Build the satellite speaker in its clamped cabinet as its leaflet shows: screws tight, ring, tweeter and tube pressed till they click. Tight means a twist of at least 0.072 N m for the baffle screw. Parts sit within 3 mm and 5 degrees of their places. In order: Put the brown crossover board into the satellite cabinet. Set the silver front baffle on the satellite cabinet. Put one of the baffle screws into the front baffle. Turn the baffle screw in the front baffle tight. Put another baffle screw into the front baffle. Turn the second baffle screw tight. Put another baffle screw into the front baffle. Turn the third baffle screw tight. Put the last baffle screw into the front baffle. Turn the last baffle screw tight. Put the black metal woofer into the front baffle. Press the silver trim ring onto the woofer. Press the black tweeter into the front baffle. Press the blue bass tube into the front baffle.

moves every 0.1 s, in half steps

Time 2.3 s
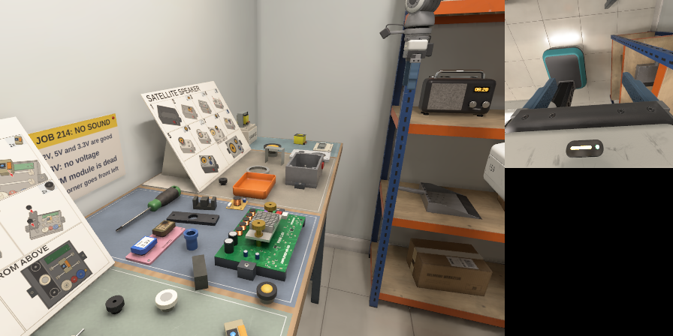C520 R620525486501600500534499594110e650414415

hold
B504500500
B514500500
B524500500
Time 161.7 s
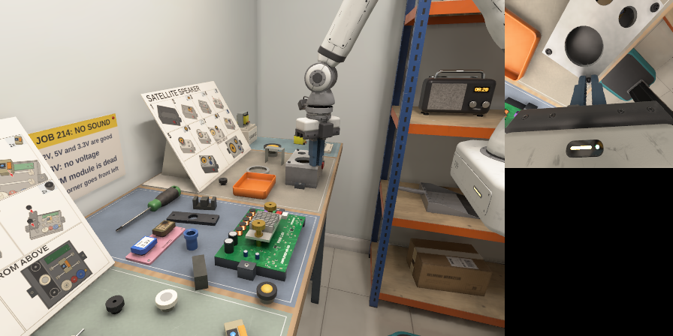C520 R543572446500600500595500531008e586433425

R499500503500618500500
R499500503500618500500
R499500503500620500500
R499500503500620500500
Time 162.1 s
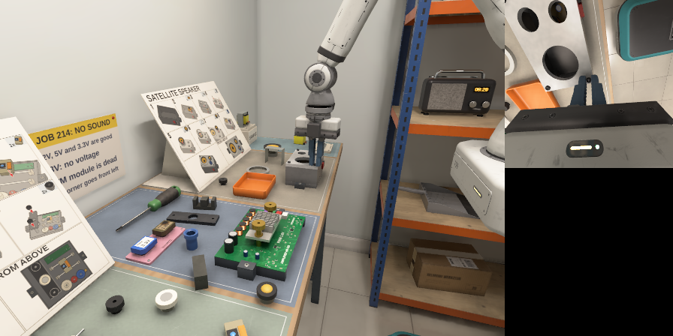C520 R543572446500600500584500445008e586433425

R501500502500618500500
R501500502500618500500
R501500502502614499500
R501500502502594499500
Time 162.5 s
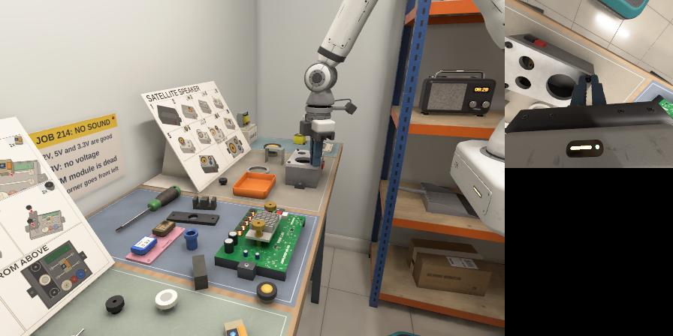C520 R543572446500600500521500402008e586433425

R501500502500564500507
R501500502500512500500
R501500502500460500500
R500500500500418500500
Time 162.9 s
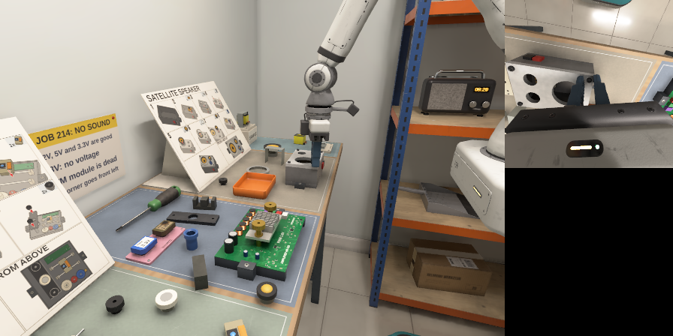C520 R543572446500600500498500400015e586433425

R502498499500394500500
R502498499500384500500
R500500500501380502500
R500500500501380502500
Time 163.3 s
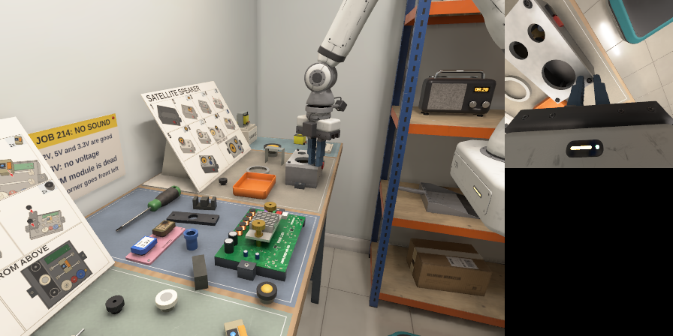C520 R543572446500600500573500432015e586433425

R500500500500382500500
R500500500500382500500
R500500500500382500500
R500500500500382500500
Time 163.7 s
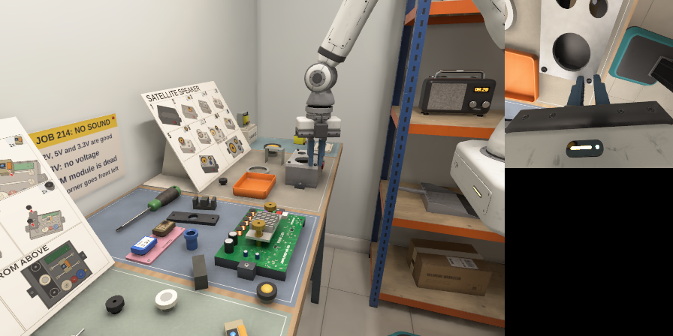C520 R543572446500600500600500503015e586433425

R500498500500382500500
R500500500500380500500
R500500500501380502500
R500500500501382502500
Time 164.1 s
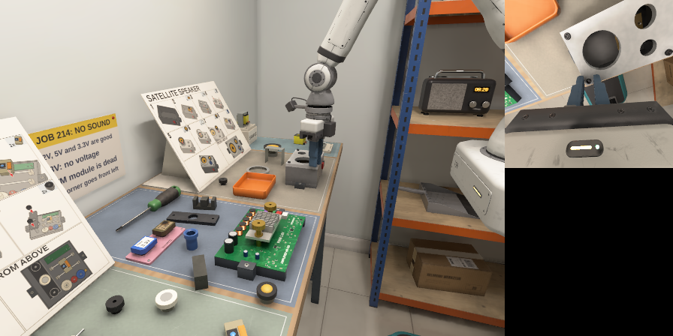C520 R543572446500600500551500586015e586433425

R502498499500382500500
R500498500502382499500
R500500500500382500500
R500500500500382500500
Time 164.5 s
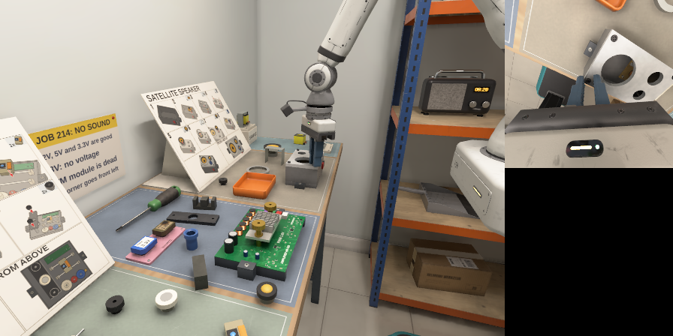C520 R543572446500600500465500594015e586433425

R500500500501382502500
R500500500501380502500
R502500499500384500500
R500500500500406500500
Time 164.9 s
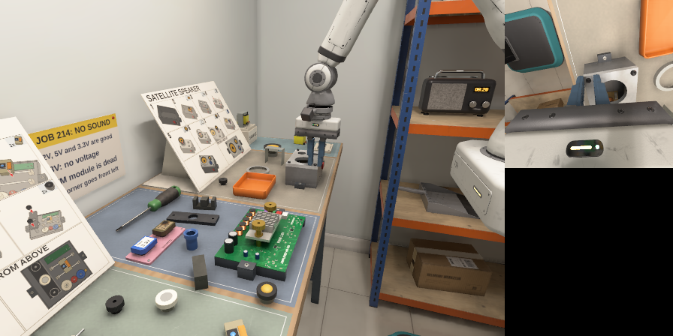C520 R543572446500600500409500542015e586433425

R500500500500432500485
R500498500500464500500
hold
hold
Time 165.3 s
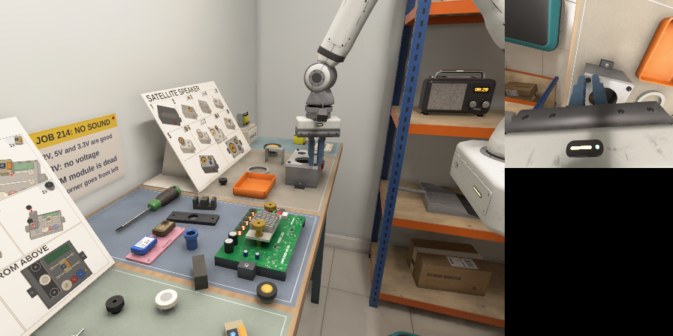C520 R543572446500600500400500501009e586433425

R500500500501500502500
hold
hold
hold
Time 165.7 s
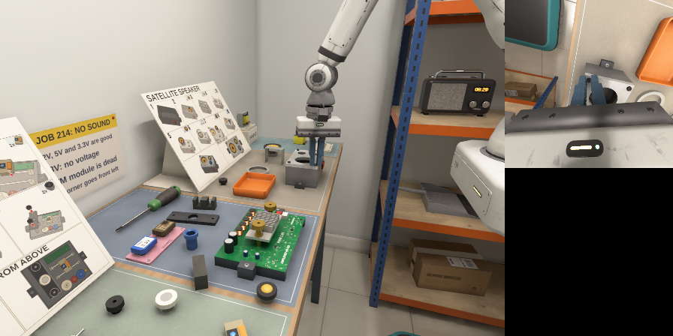C520 R543572446499600500400499501008e586433425

R500500500500524500500
R500500500500550500500
R500500500499576498500
R500500500499596498500
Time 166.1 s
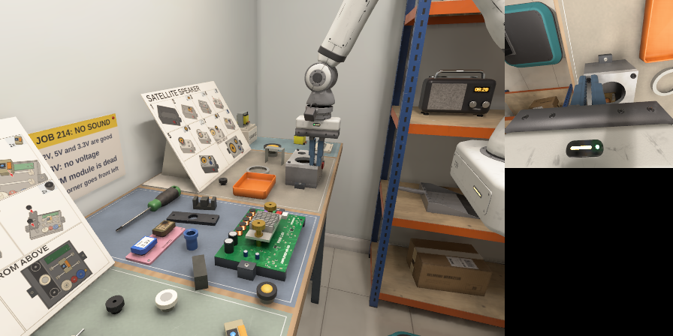C520 R543572446500600500410500544008e586433425

R500500500500606500500
R498500501500610500500
R498500501500610500500
R498500501500608500500
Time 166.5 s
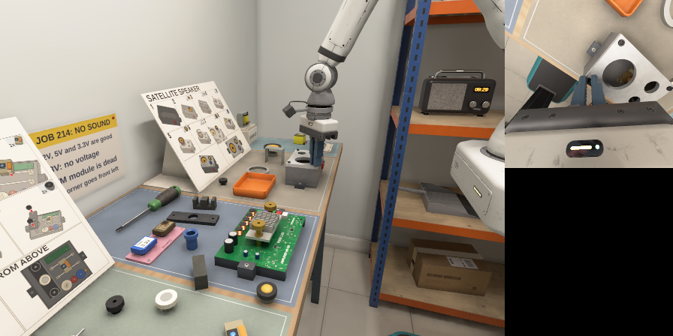C520 R543572446500600500470500596008e586433425

R498500501500608500500
R498500501500610500500
R498500501498610501500
R498500501498610501500
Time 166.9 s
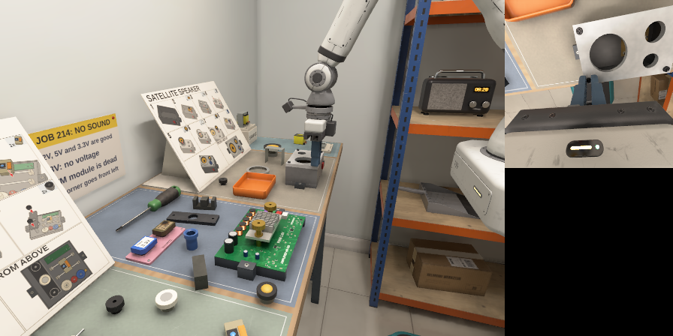C520 R543572446500600500541500591008e586433425

R498500501500610500500
R498500501500608500500
R499500503500608500500
R498500501500604500500
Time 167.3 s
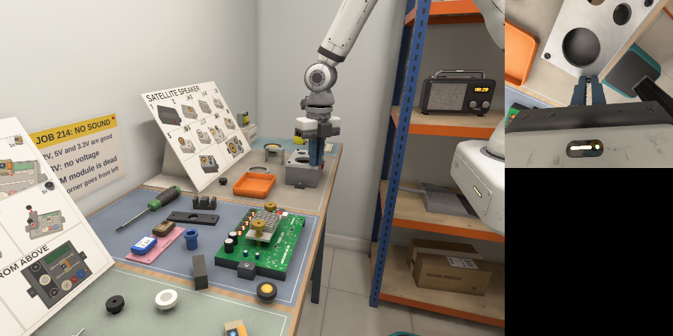C520 R543572446500600500597500524008e586433425

R500500500500580500500
R500500500500552500500
R500500500500540500500
R500500500500538500500
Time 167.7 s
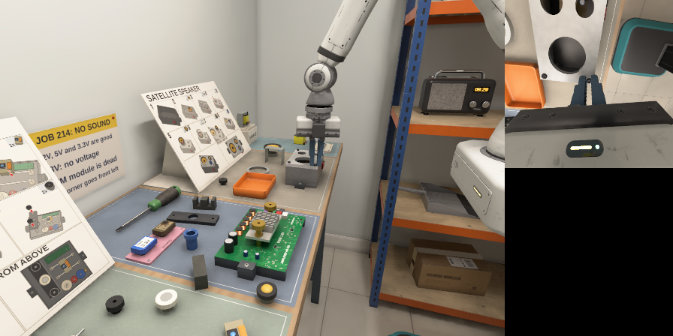C520 R543572446500600500599500483008e586433425

R500500500500492500500
hold
hold
hold
hold
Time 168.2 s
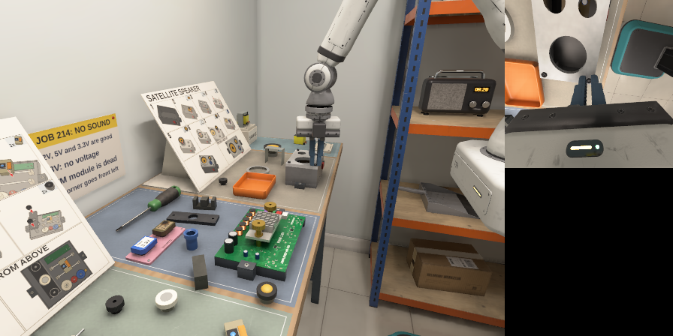C520 R543572446500600500600500490008e586433425

R500500500500522500500
R500500500500548500500
R500500500500576500500
R500500500500598500500
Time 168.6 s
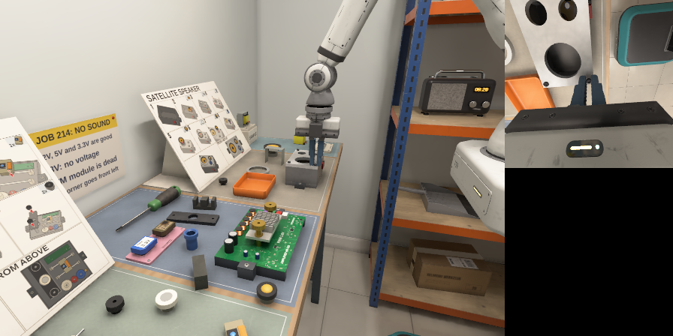C520 R543572446500600500591500458008e586433425

R500500500500606500500
R500500500500604500500
R500500500500586500500
R498500501502562499500
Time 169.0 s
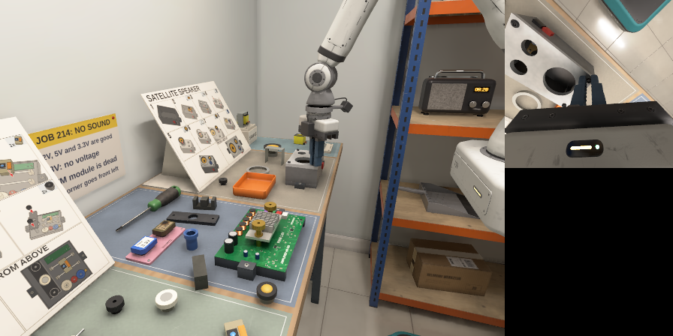C520 R543572446500600500540500408008e586433425

R498500501502534499500
R498500501500512500500
hold
hold
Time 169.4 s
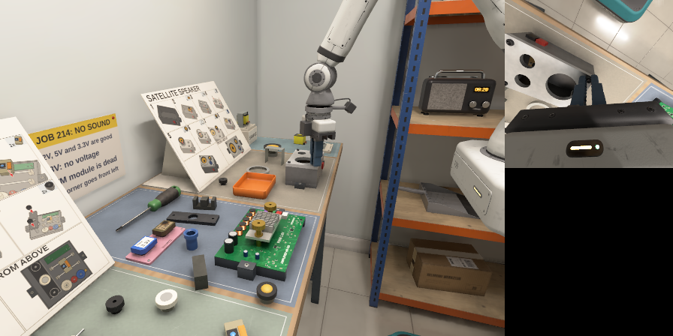C520 R543572446501600500525500403008e586433425

R498500501501500502510
R498500501501500502508
hold
hold
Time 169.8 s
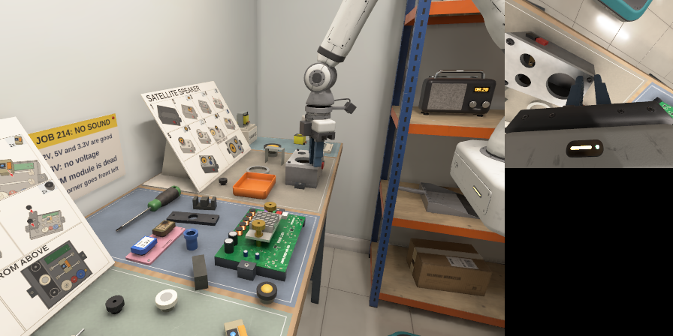C520 R543572446500600500525500403016e586433425

R502500499
hold
hold
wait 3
R499480503500498500500
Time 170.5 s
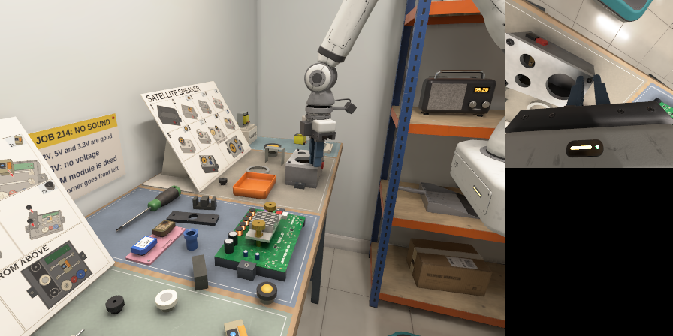C520 R543572446500600500525500403016e586433425

R497462512500494500540
R486464544500484500540
R475478578500474500540
R464492601500466500540
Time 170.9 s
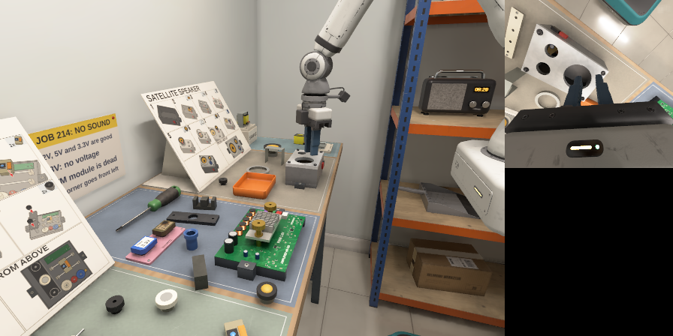C520 R540566455500600500536500407026e589432428

R462498611500464500540
R462500613500462500540
R462500613500462500540
R462500613501464502535
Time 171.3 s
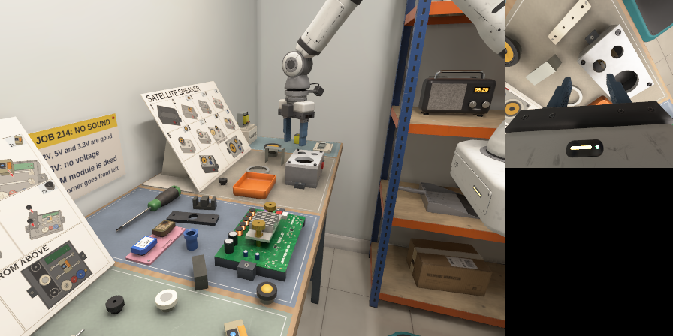C520 R532565479500600499561499420062e585441440

R462500613501464502500
R462500613503462501500
R462502613503462501500
R463510608501464502500
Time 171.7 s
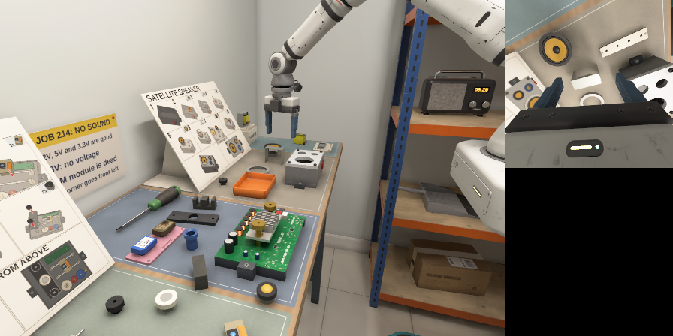C520 R523566504500600500580500440088e581455452

R467522599500468500500
R478540566502476499500
R488552530503484501500
R495546509
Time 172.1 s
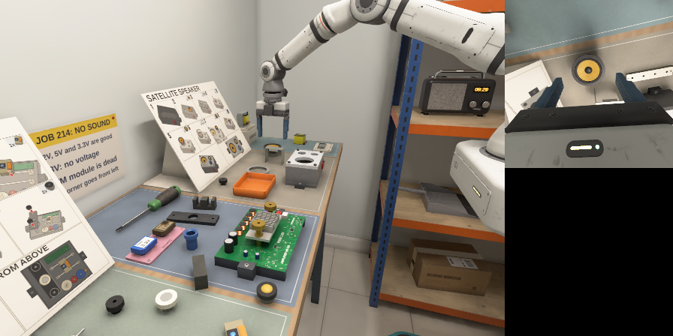C520 R518574519501600500590499457088e577471461

R501532502
R500516500
hold
hold
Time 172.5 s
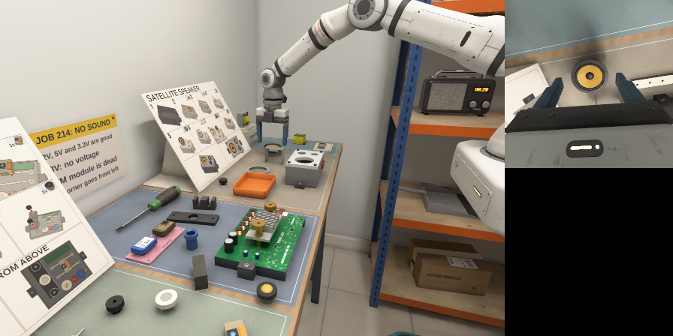C520 R518578519500600500590500457088e576474462

hold
R502500499
R502504499
R500508500
R500510500
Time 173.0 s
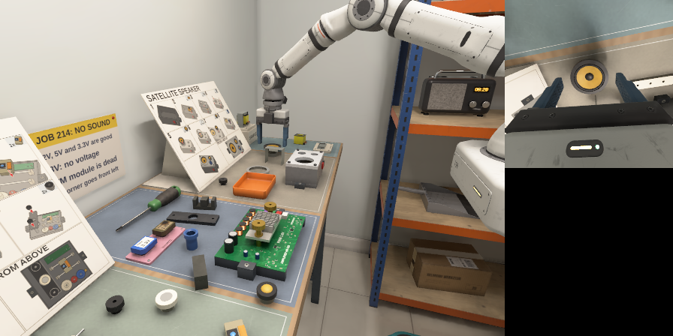C520 R518579519500600500590500457088e576474462

R502510499
R503510501
R503508501
R502506499
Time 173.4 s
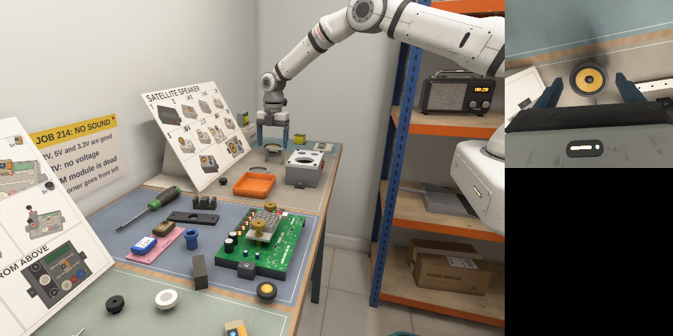C520 R519581519500600500590500457088e576475463

hold
hold
R500498500500500500465
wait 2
R500500500
hold
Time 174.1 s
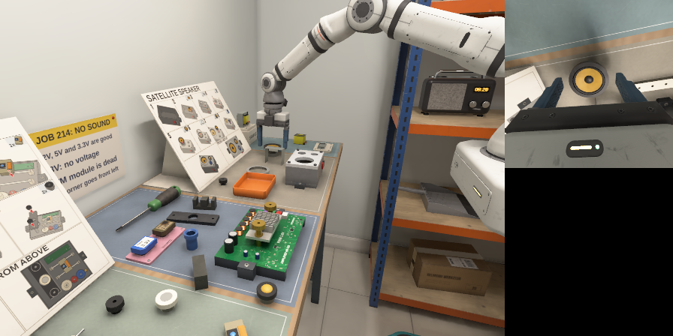C520 R519581519500600500590500457088e576475463

hold
hold
hold
hold
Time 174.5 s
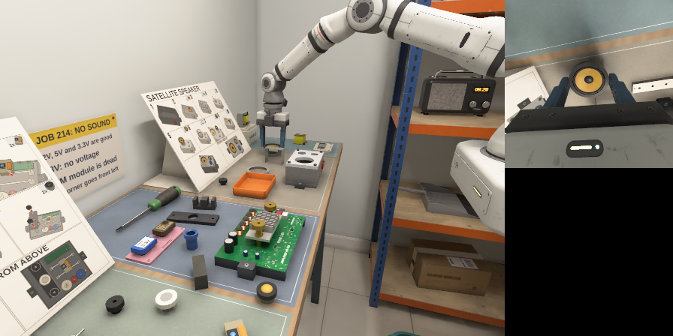C520 R519581519500600500590500457066e576475463

hold
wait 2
R500480500
R502458499
R502426499
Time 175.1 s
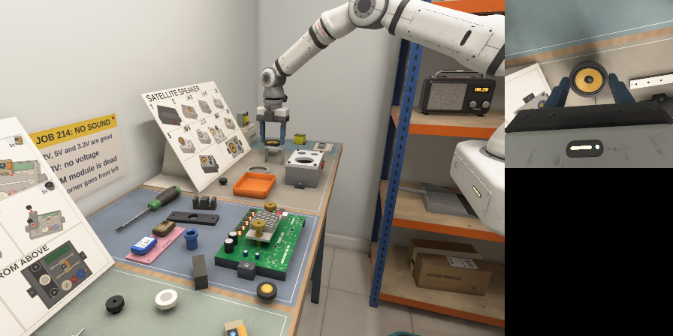C520 R519577519500600500590500457066e577472462

R506408493
R519414469
R532436441
R537464414500498500500
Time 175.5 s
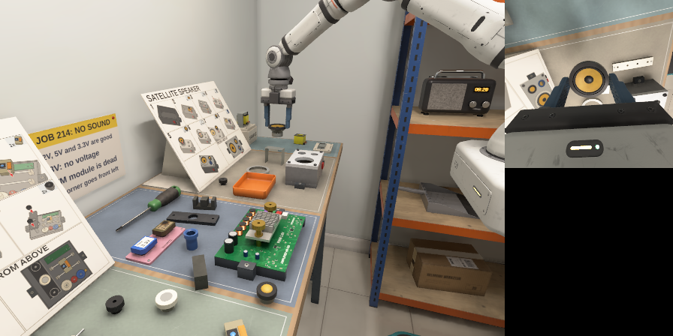C520 R524560510500600501590501457066e582457456

R537488396
R534498389497498499500
R530498386
R529498387
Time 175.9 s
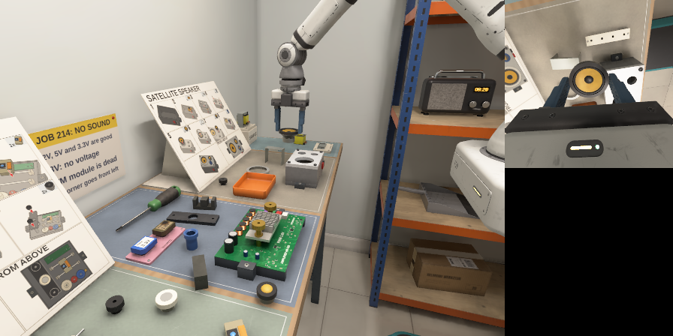C520 R530559489500600500591500458066e586442443

R528500385
R528498385499498498500
R526502391
R520520415
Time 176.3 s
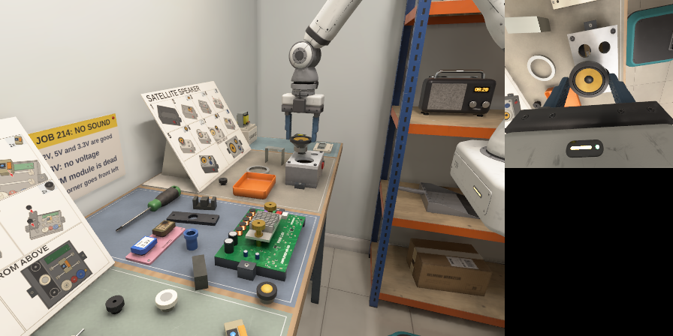C520 R536560465500600500591500459066e590433431

R514538445
R506544475
R501536493
R500518500
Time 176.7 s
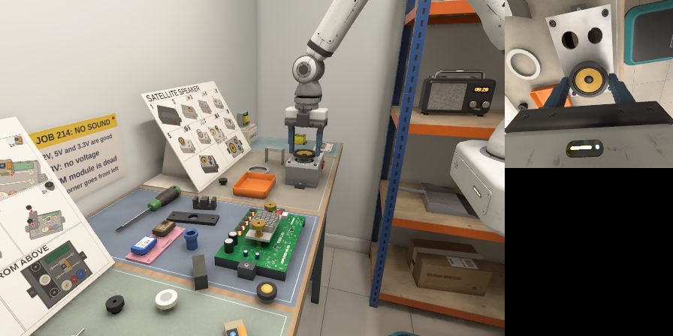C520 R537569457500600500591499459066e586435429

R500504500
hold
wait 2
R502500499
R502502499
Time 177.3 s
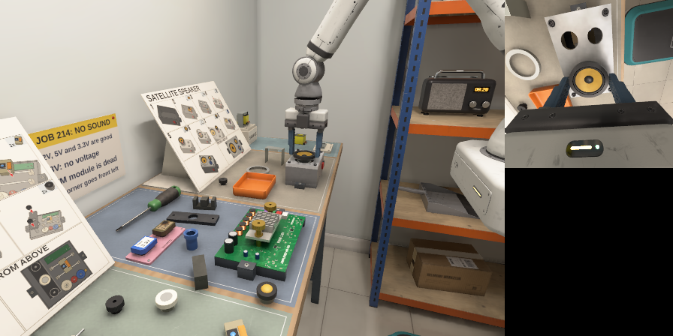C520 R538569457500600500591500459066e586435430

R500506500
R500510500
R500510500
R502508499
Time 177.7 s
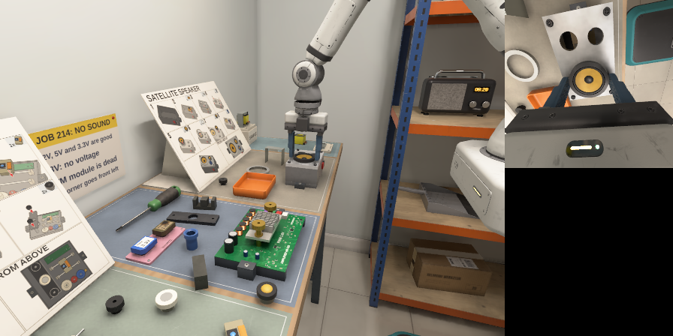C520 R537571457500600500591500459066e585436430

R502508499
R500510500
hold
R500502500500500500500
hold
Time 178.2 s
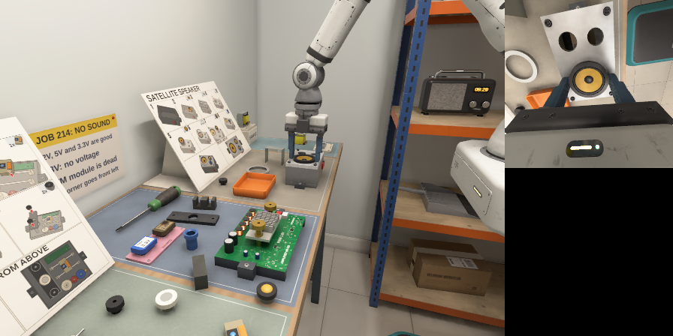C520 R538572457500600500591500459066e584437431

hold
R500498500
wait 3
R500500500500500500511
hold
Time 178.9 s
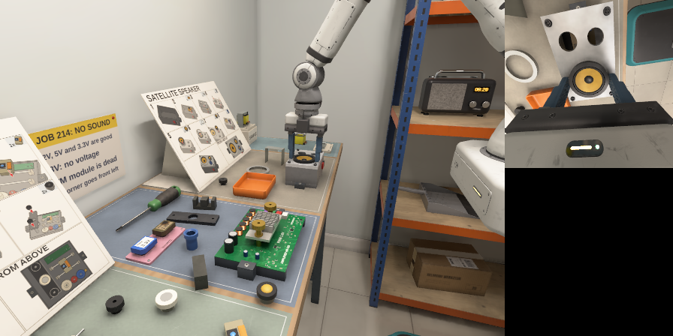C520 R537572457500600500591500459066e584437431

hold
hold
hold
hold
R500484500
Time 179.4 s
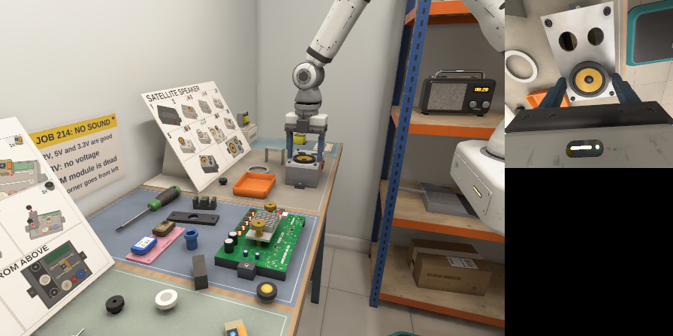C520 R537572457500600500591500459077e584437431

R495468504500500500518
R472464515
R446470530
R420484542
